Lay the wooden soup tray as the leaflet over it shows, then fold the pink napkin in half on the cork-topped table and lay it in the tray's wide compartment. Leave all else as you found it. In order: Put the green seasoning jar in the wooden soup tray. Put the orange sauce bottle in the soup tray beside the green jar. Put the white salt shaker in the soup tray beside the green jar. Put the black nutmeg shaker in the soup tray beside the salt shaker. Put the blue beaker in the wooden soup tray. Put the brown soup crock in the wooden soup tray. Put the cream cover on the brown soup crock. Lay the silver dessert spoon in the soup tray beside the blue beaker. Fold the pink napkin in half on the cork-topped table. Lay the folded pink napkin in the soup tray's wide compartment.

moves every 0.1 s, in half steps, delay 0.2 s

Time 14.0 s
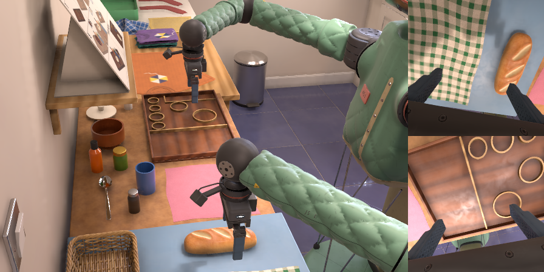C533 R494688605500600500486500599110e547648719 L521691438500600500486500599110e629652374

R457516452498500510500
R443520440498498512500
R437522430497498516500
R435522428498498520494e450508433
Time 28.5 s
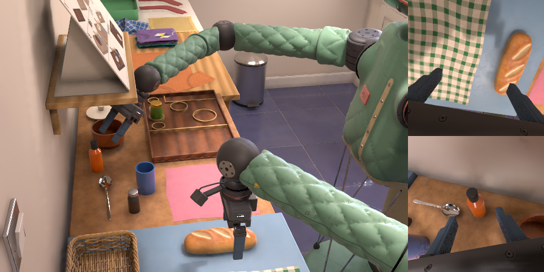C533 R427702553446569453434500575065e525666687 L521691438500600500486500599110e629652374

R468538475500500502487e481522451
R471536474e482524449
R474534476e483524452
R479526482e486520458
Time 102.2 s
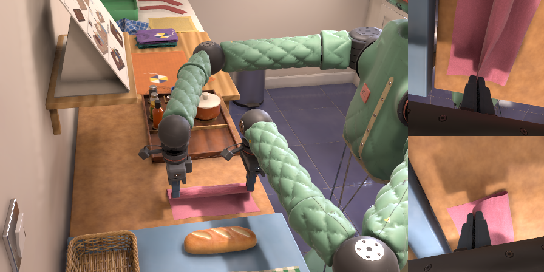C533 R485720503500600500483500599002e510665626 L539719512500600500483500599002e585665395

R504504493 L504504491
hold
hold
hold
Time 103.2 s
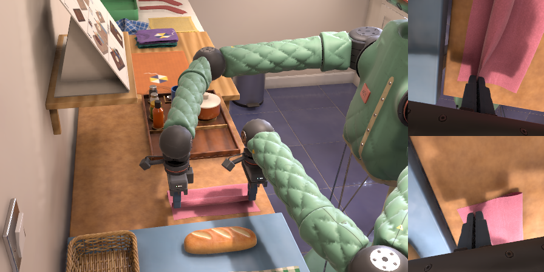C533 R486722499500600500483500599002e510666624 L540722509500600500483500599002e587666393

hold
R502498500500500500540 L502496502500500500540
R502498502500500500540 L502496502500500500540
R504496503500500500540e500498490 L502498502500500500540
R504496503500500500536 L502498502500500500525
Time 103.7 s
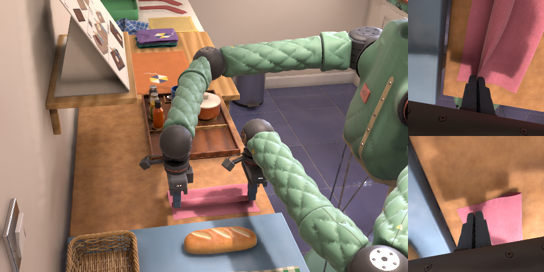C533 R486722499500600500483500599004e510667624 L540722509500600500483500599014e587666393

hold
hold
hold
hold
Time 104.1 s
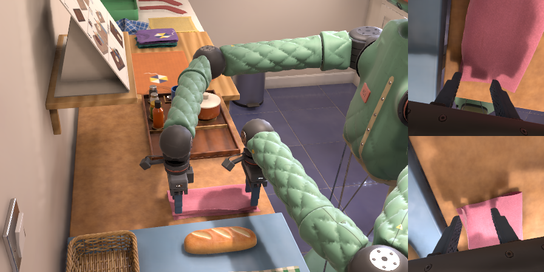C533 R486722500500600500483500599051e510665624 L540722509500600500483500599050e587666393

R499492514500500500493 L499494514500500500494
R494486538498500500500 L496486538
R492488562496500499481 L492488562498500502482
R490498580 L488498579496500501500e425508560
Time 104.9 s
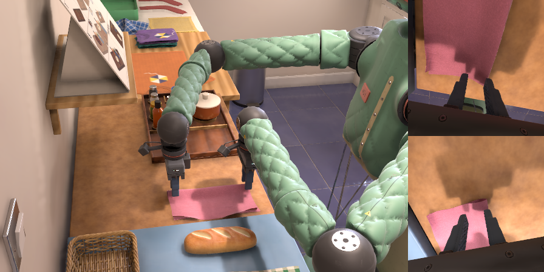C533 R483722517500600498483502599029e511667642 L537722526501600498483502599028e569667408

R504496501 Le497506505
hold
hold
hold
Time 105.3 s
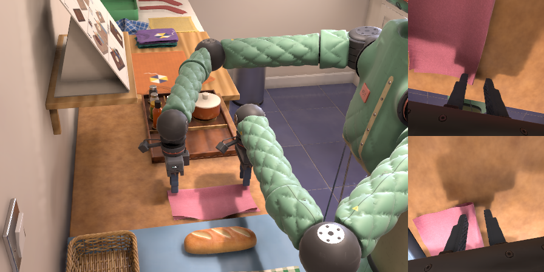C533 R483723520500600498483502599029e512667644 L536723529500600498483502599028e568667409

R500498502 L502498502
R498506498 L500506498
R495514493500498500500 L500512492
R492516490 L498516489498498500500
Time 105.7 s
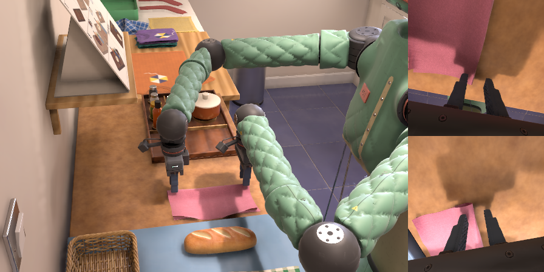C533 R482723520501600498483502599029e512667644 L536723529500600498483502599028e568668409

R491514492 L498516491
R496508499498500502500 L498510498
R500504502 L500502502
R502502502 L502500502
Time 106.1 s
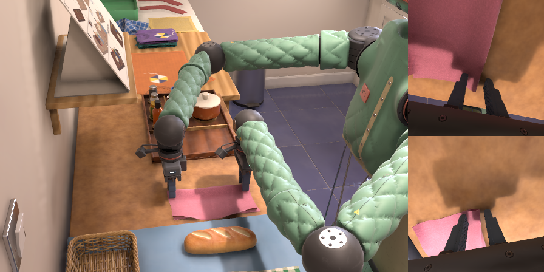C533 R480727518501600498482502598029e512670642 L535727527501600497482503598028e570670408

R502502500 L502502500
R503504496 L503502496
R504502493500500500493 L504502493500500500493
R504502491 L504500491
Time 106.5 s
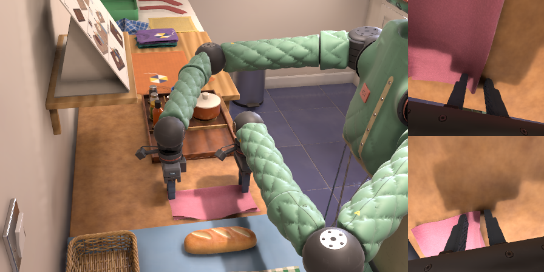C533 R480728518500600497482503598028e512670642 L536728526501600497482503598028e570670408

R504502491500498500486 L504500493500500500486
R503502495 L503500495
R503502496500500500493 L503502496500500500493
R503502495500500500493 L503502496
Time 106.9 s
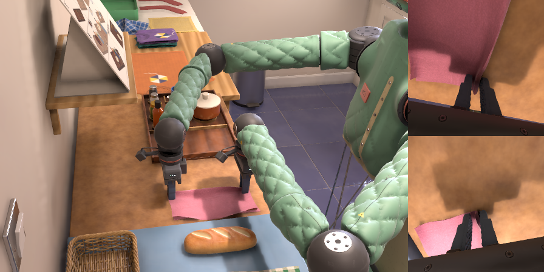C533 R481728515500600497482503598014e511670640 L536728524500600497482503598015e572670406

R503502495 L503502495
R504502493 L503500495
R504502493 L503502495
R503502496500500500490 L503502496
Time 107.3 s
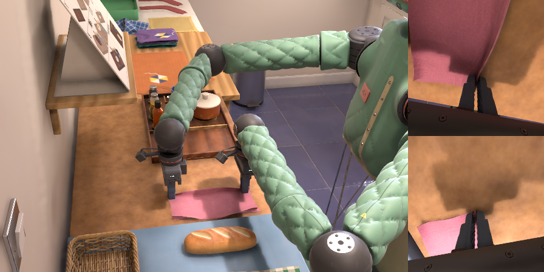C533 R481728515500600497482503598006e511670639 L536728524500600498482502598007e573670405

R502502498
hold
hold
hold
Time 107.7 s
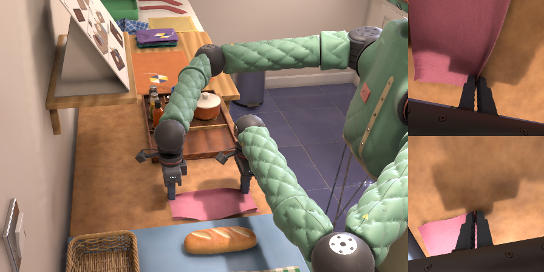C533 R481728514500600498482502598002e511670638 L536728523500600498482502598006e573670405

hold
R501488504 L502486502
R500472508 L500470508
R498448520 L500448522500500500495
R498432532502500500500 L497432534
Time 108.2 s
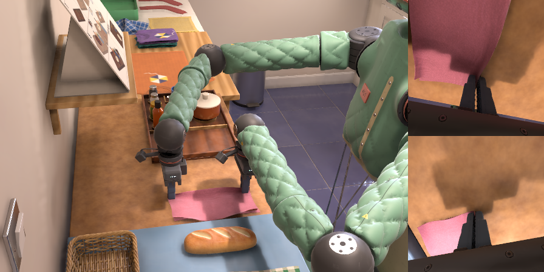C533 R481725514500600497482503598002e511669639 L536725523501600498482502598005e573669405

R493424544e499462524 L493426545
R496452532 L495452534502500500500
R499482514 L499482514
hold
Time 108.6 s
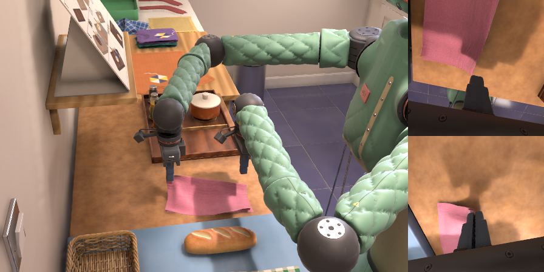C533 R479712522500600498482502598002e511662645 L535712531500600498482502598000e566663411

R500498498
hold
hold
L497508495500502500511
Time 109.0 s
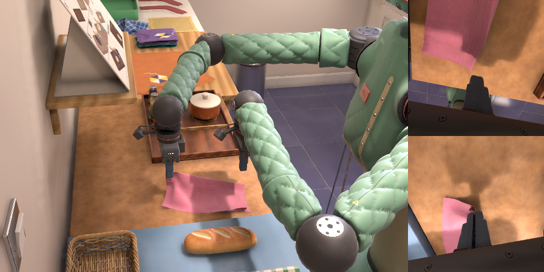C533 R479713521500600498482502598002e511662645 L534712530500600499482501598000e566663410

L489520485498504500530
L487530481498508500500
L489534484498512502500
L492530490
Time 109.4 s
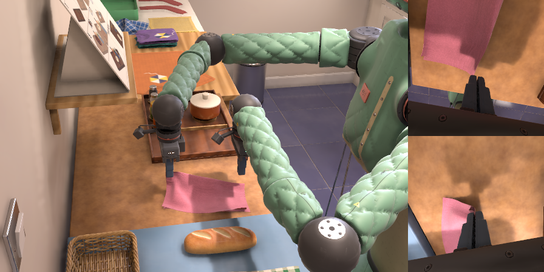C533 R479712521500600498482502598002e511662645 L532717528501600498486502599023e568665409

L496522497
L502512502500502500500
L502502502
hold
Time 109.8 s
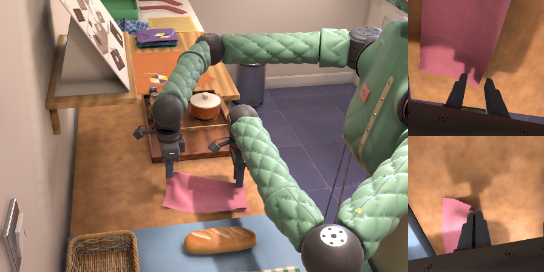C533 R479713521500600498482502598002e511662645 L531722526500600498490502599030e569668408

hold
L502498502
L502506502
L502514502
L502516500
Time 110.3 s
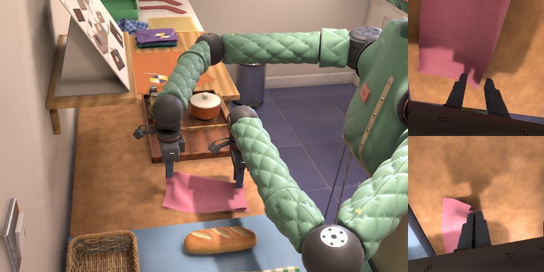C533 R479712521500600498482502598002e511662645 L531723526500600498490502599030e569668408

L502514500500498500500
L502510500
L502506502
L502504502
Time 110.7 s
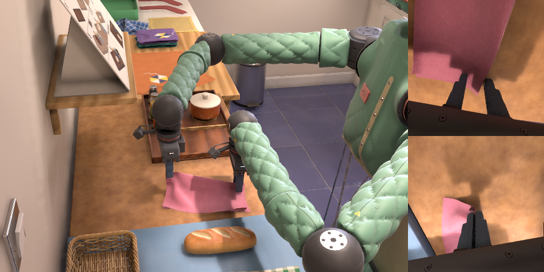C533 R479713521500600498482502598002e511662645 L531727526500600498489502599030e570670408

L502502502
L503502496
L502502492500500500493
L502500490
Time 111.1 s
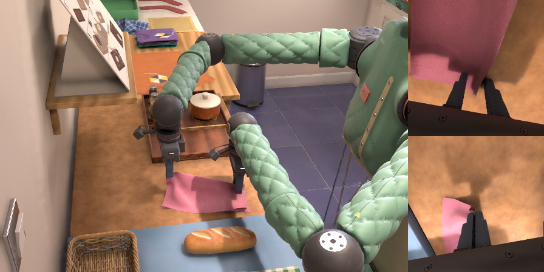C533 R479713521500600498482502598002e511662645 L531728525500600498489502599030e570671408

L504500493498500500486
L503500495
L503500495500500500492
L504502493
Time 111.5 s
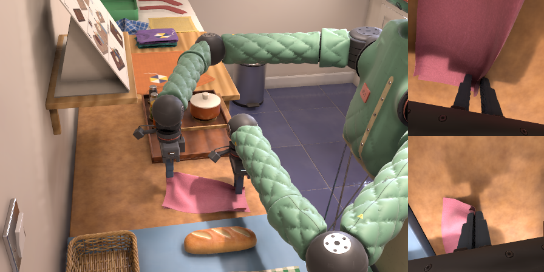C533 R479713521500600498482502598002e511662645 L531728523500600497489503599010e571671407

L504502493500500500495
L503502495500500500495
L502504492
L501504494498500500500
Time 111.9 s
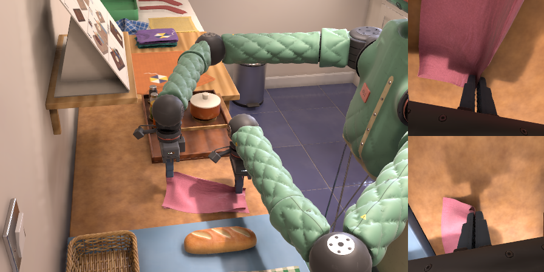C533 R479712522500600498482502598002e511662645 L531727522500600498489502599005e573671405

hold
hold
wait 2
R502496502 L502498500
L502496500
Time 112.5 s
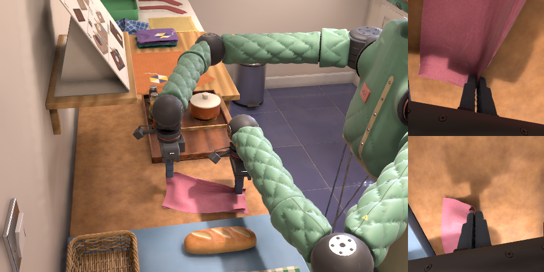C533 R479713521500600498482502598002e511662645 L531727522500600498489502599005e573671405

L502490500500498500500
L504482503
L504474509502498500500
L505466513502496500500
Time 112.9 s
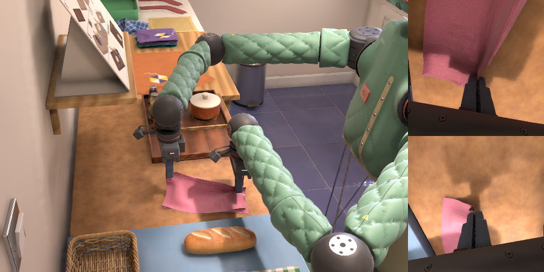C533 R479713521500600498482502598002e511662645 L531724522500600498488502599002e573670405

L505464515502496500500
L505466517502496500500
L505470517
L505476515
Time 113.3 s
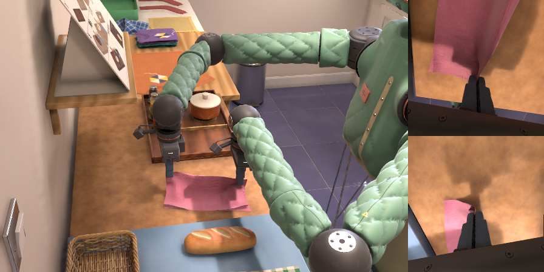C533 R479712522500600498482502598002e511662645 L532718524500600500485500599002e572667406

L504486511
hold
hold
hold
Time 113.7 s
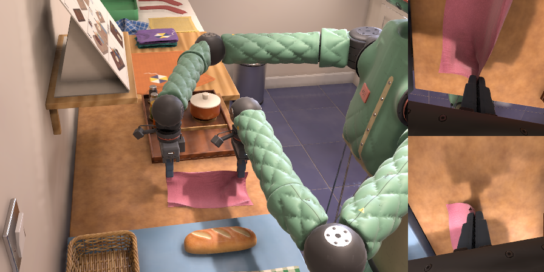C533 R479712521500600498482502598002e511662645 L533715526500600500485500599002e570666407

R500484510 L500484512
R498470522 L497470524
R494456538502500500500 L494456538500498500500
R494448552 L494446552500496502500e457474542
R491446564506498501500 L491442567502496502500
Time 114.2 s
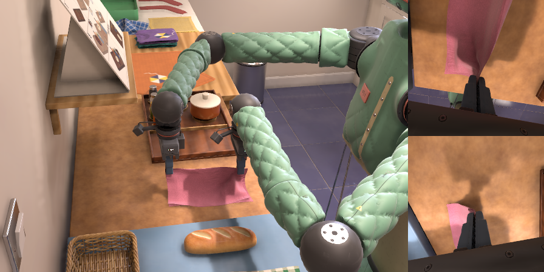C533 R479709524500600498482502598002e512659649 L532711530500600500485500599002e566664411

R487454577508498502500 L488446579504496501500
R485468585510500502500 L487458587506496499500
R484482589514500503500 L484470591510498502500
R484498591516500501500e513482547 L483486595514498503500
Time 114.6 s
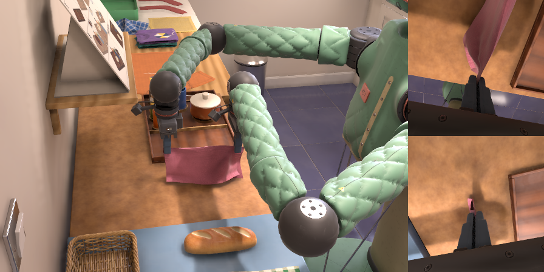C533 R476698539499600503481497598002e514654660 L529700545500600502482498598002e554659424

R486512589516500501500 L485502597514498503500
R487524583514500503500 L485518593515500505500e465528564
R485536583516500503500 L485530593517500506500
R487542577514500503500 L485540585516500503500
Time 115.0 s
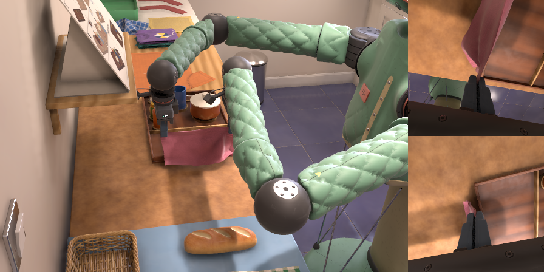C533 R472701561497599515481485597002e517651672 L525700569497599513481487597002e544662439

R488546569511500504500 L487550577514500503500
R489552567512500502500e513514529 L489558573514500503500
R490550559510500502500 L489558567512500502500
R492542551 L491552557507500504500
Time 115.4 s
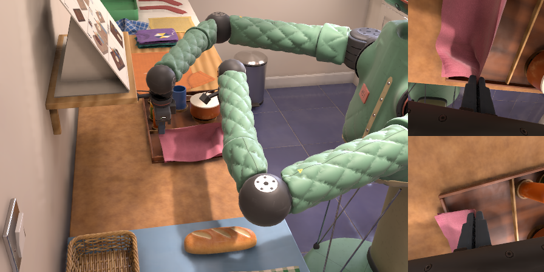C533 R469710576495597523481477595002e521654681 L522709585496597522481478596002e540672451

R496536542502500500500 L493542545504500503500
R496526532502500500500 L495528536
R498514520 L497516524
R500504510 L500508510
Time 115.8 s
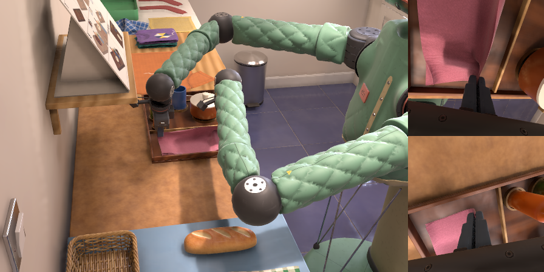C533 R467720587495596526481473595002e524657687 L519720597495596526481473595002e537679460

hold
L502496498502500500500
hold
hold
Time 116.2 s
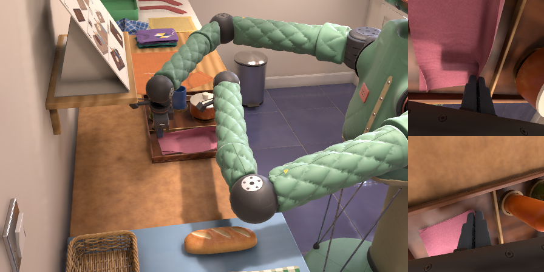C533 R466722589495596527481473594002e525658688 L519722600495596526481473594002e537680461

hold
hold
R503496496 L503496496
hold
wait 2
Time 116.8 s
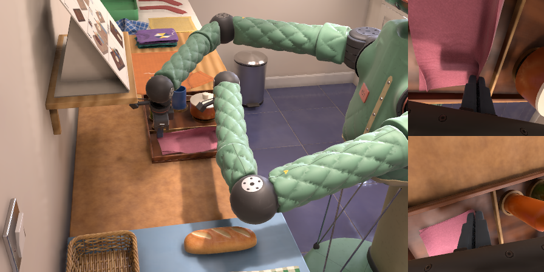C533 R466722589495596526481473594002e525658688 L519722600495596527481473594002e537680461

R502498498500500500524 L502498498500500500524
hold
hold
hold
hold
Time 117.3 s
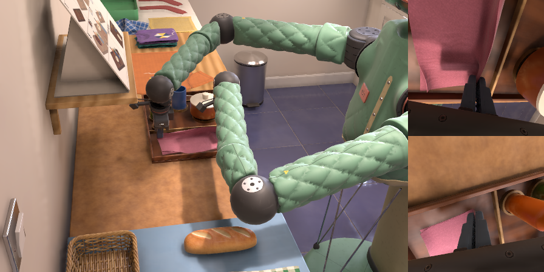C533 R466722589495596526481473595023e525658688 L519722600495596527481473594025e537680461

hold
R502492498500500500506 L502494498500500500506
R505474493498500500500 L505474493498500500500
R509450485494500499524 L509450485494500499523e493466503
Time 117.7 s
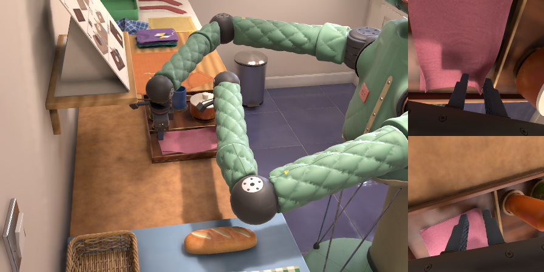C533 R466721589495596526481473595032e525658688 L519721599495596527481473594032e537680461

R521426476486500499500 L521426476484500499500e487438505
R533410466478500498525 L535412466478500496525e485428511
R549408461475500495500 L549408461475500495500e488428510
R556412454475500493512 L556412456475500495512e491426502
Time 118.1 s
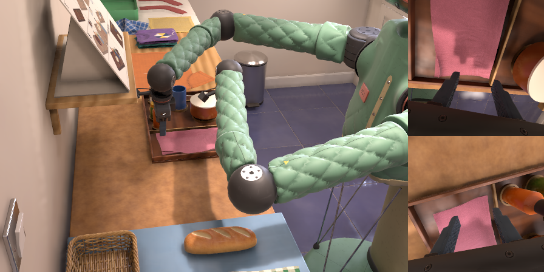C533 R470707584496599516481483597077e526654690 L523707595496598517481483597076e535668461

R562422453480500496500e498488498 L564422454478500496500e497438493
R564436454486500497500 L564434454484500497500
R557450458 L557450460
R545470468496500497500 L547470469496500497500
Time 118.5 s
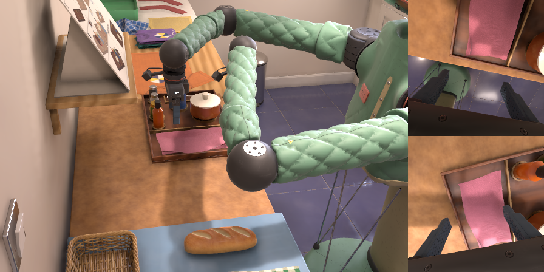C533 R483690575499600501481499598089e526649691 L535690585499600501481498598088e534652460

R522484484 L526484483
R507494495 L509494496
hold
hold
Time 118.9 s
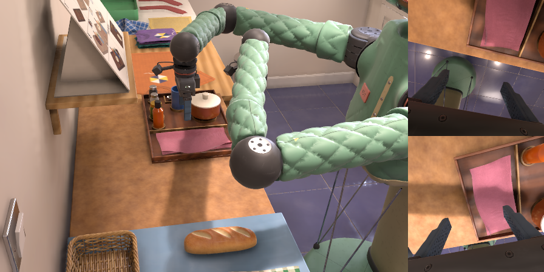C533 R489686571500600500481500598089e526649690 L541686581500600500481500598088e535650458

R504496499
hold
R505496497 L505496497
hold
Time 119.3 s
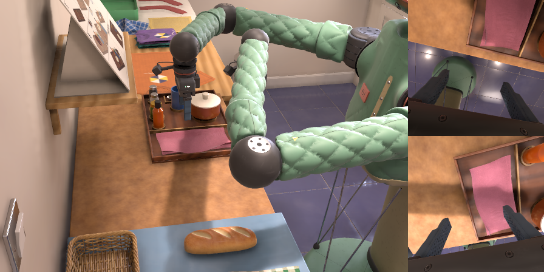C533 R489686571500600499481501598089e526648690 L541687581500600500481500598088e535650458

hold
L502498498
hold
hold
